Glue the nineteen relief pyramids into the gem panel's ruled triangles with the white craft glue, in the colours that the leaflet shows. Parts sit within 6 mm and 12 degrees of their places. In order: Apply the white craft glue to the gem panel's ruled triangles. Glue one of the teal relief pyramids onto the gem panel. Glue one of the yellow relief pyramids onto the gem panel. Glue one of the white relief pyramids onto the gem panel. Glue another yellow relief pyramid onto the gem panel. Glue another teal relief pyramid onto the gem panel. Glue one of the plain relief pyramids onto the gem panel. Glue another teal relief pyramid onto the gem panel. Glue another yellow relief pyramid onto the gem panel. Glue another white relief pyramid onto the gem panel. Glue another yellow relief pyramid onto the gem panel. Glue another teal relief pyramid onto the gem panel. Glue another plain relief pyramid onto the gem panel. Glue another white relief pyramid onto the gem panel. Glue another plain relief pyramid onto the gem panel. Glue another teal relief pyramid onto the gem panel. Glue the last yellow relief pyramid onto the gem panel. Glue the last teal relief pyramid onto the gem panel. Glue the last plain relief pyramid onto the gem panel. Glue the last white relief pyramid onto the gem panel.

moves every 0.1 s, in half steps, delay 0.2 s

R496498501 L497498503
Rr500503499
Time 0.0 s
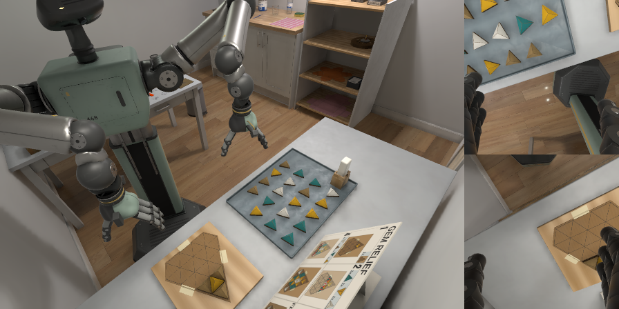C543 R421651339500600500595501533126t500425645i523574647m500574647r477574647e350560351 L502643412499600501406500466126t500576645i523426647m500426647r477426647e505547483

Rr500511495
Rr500517491 L498498500
Rr500519489
Rr500514491
Rr500512491
Rr500509493
hold
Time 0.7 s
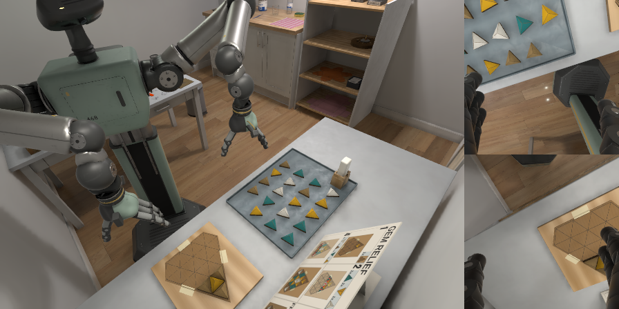C543 R421651338499600500595501533126t500425645i523574647m500574647r477593637e350560351 L502643412499600501406500466126t500576645i523426647m500426647r477426647e505547482

Rr500504497
R499494502 L497492503
R499482502e504486501 L497482503e501484496
R497466503e504468499 L496466501e503466495
R496454501e502456500 L496454501e501454494
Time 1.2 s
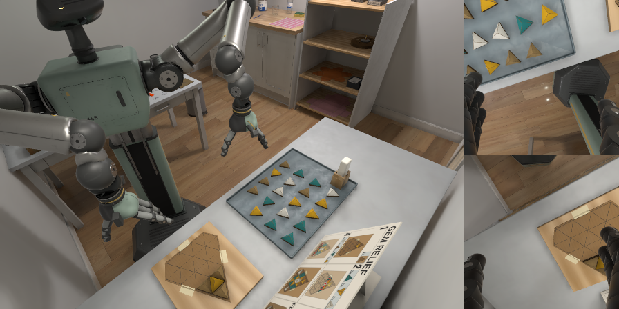C543 R421651338499600500595501533126t500424645i523574647m500574647r477603629e350560351 L502643412499600501406500466126t500576645i523426647m500426647r477426647e505547483

R496446501e503454503 L497444503e497452497
R496446501e503456503 L497446503e498454499
R497456503e504462501 L498456500e501458496
R499460502e504462501 L498460500e501458494
R498460500e504462501 L498458500e501458496
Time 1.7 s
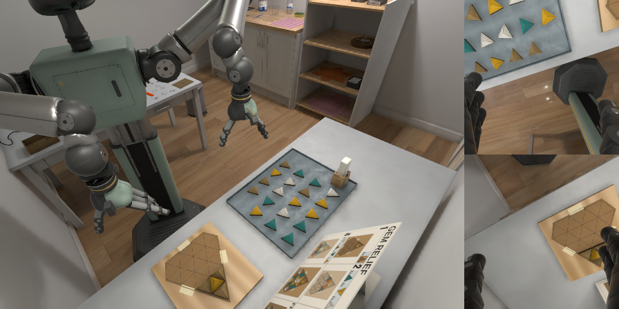C543 R421638338500600499595501533126t500424645i523574647m500574647r477603629e350548352 L502631412499600501406500466126t500576645i523426647m500426647r477426647e504536483

R496460501e504462501 L497460503e501460496
R497460503e504462499 L497460503e503460495
R497468503e506466499 L497466503e506462492
R497484503e506480499 L497482503e504478493
hold
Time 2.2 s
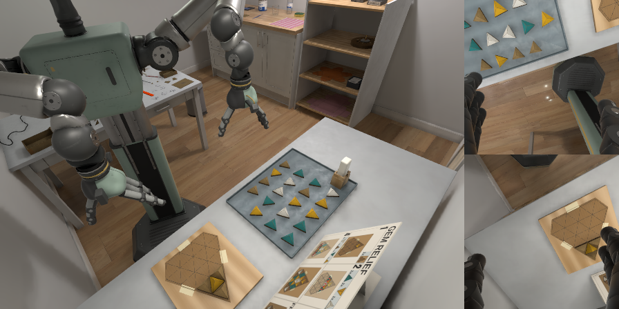C543 R421628338499600500595501533126t500424645i523574647m500574647r477603629e350537352 L502620412499600501406500466126t500576645i523426647m500426647r477426647e504525483

hold
hold
hold
hold
R496496501 B501502503
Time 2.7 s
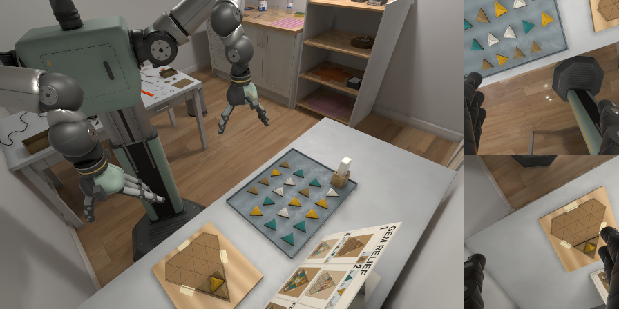C543 R421626339499600500595501533126t500424645i523574647m500574647r477603629e350535351 L502618412499600501406500466126t500576645i523426647m500426647r477426647e505522483

B503506511
B505511521
B508517531
B511522540
L505500503 B512527548
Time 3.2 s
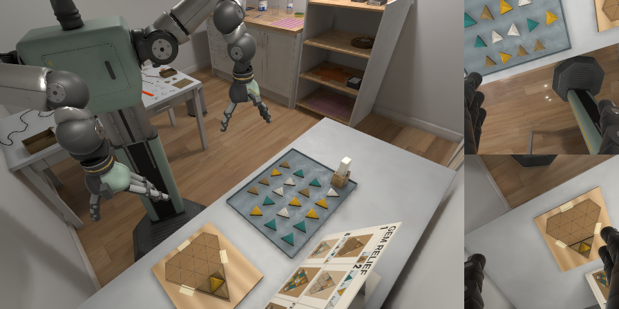C543 R427626340500600500593500536126t500424645i523574647m500574647r477603629e357535351 L505618416500600501407500463126t500576645i523426647m500426647r477426647e507522487

B514531556
B515534562
B516538569
B517542575
B518543578
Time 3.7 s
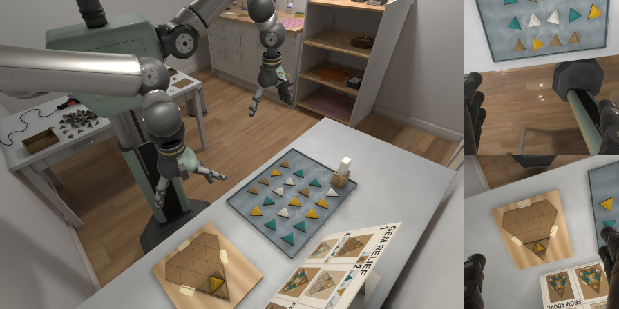C543 R467626352500600500585501553126t500424645i523574647m500574647r477603629e395535349 L529618441499600501416500446126t500576645i523426647m500426647r477426647e516522511

B519544580
B519545581
B518545579
B518543577
B517541575
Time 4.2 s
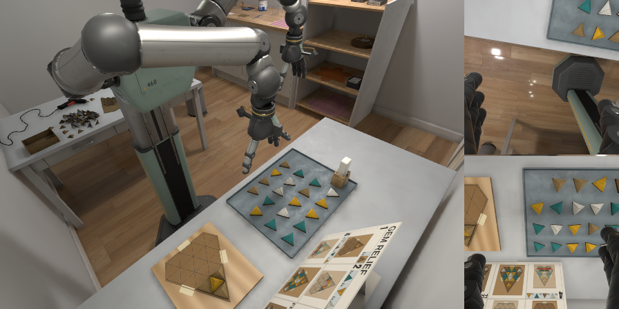C543 R521626385500600499566501575126t500424645i523574647m500574647r477603629e453534361 L554618489499600500435499424126t500576645i523426647m500426647r477426647e521522552

B516539571
B516536566
B515533560
B513529553
B511525544
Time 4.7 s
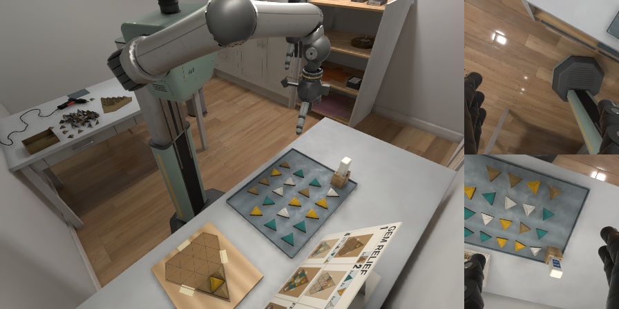C543 R560626429500600499543501590126t500424645i523574647m500574647r477603629e501534387 L564618539499600500458499409126t500576645i523426647m500426647r477426647e514522590

B509520536
B507514526
B504508517
hold
hold
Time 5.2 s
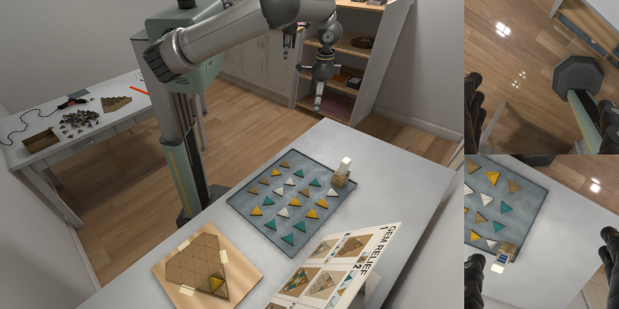C543 R576626459500600499528501596126t500424645i523574647m500574647r477603629e525534408 L563618568499600499473499404126t500576645i523426647m500426647r477426647e506522610

hold
hold
hold
hold
hold
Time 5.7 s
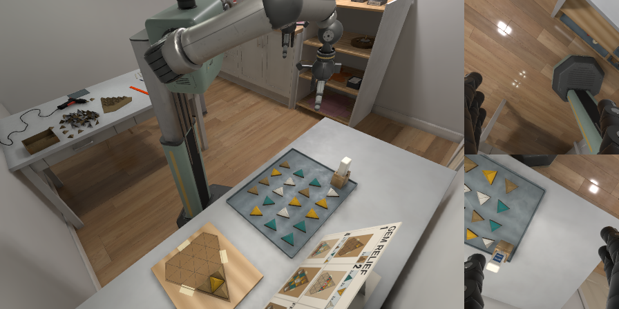C543 R577626460500600500527500596126t500424645i523574647m500574647r477603629e526535410 L562618568499600500474500403126t500576645i523426647m500426647r477426647e506522611

hold
hold
hold
R477504471500494500500t500502500i500499500m500499500e486484477
R453512441500486500500t500505500i500495500m500495500e472476443
